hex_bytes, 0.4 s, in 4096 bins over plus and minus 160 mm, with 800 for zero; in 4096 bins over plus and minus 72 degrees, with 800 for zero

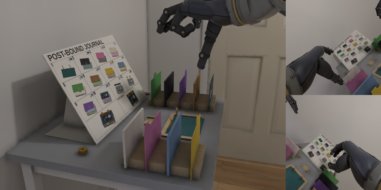R 192 103 902, -57 82 -4, -82 -57 -6, 26, tips 15 26 124, 24 67 125, 6 67 125, -10 40 66, -22 39 60. L 81 101 581, -43 82 38, 62 57 -54, 96, tips 15 12 123, 23 -106 124, 6 -106 125, -10 -40 66, -22 -39 59. Base. Camera 414, -1 34 94, 100 3 0

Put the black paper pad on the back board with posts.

7F37FA7FF800800800B9E80080080080080080080080080080080080080080080080D7FA80280080080000080080080080080080080080080080080080080080080080047D806
